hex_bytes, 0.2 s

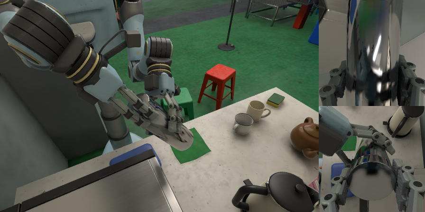R -56 276 295, 51 84 17, 42 -8 -90, 63. L -18 351 292, 0 57 -82, 84 -44 -30, 66. Camera 768, -5 67 74, 100 7 0

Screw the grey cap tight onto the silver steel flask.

7F98007FD809800804034800800800800800800782
